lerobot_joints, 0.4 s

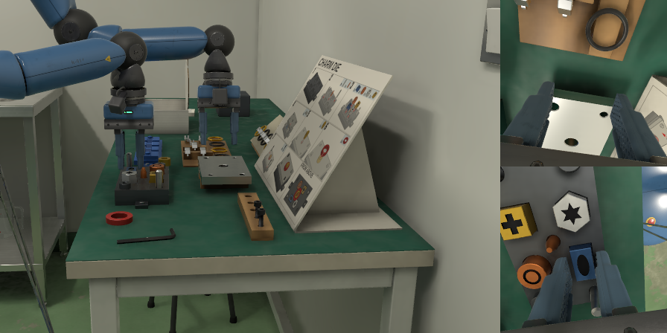R joints -33 2 98 0 -100 -58, 393 -16 55, 0 0 -100, -100 -2 0, 27. L joints -5 24 69 12 -92 -83, 582 125 71, 1 -20 -98, 100 2 0, 59. Torso joints 807. Base. Camera 489 -1188 361, 12 96 -26, 99 -12 2
{"right_j1.pos": -32.7, "right_j2.pos": 2.2, "right_j3.pos": 97.7, "right_j4.pos": -0.1, "right_j5.pos": -99.8, "right_j6.pos": -58.4, "right_grip.pos": 29, "left_j1.pos": -5.3, "left_j2.pos": 24.3, "left_j3.pos": 69.5, "left_j4.pos": 11.6, "left_j5.pos": -92.4, "left_j6.pos": -83.1, "left_grip.pos": 63, "t1.pos": 806.9, "forward.pos": 0.0, "left.pos": 0.0, "turn_left.pos": 0.0}

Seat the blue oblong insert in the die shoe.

{"right_j1.pos": -32.6, "right_j2.pos": 2.4, "right_j3.pos": 99.5, "right_j4.pos": -0.1, "right_j5.pos": -101.8, "right_j6.pos": -58.4, "right_grip.pos": 29, "left_j1.pos": -5.3, "left_j2.pos": 24.3, "left_j3.pos": 69.5, "left_j4.pos": 11.6, "left_j5.pos": -92.4, "left_j6.pos": -83.1, "left_grip.pos": 63, "t1.pos": 806.9, "forward.pos": 0.0, "left.pos": 0.0, "turn_left.pos": 0.0}
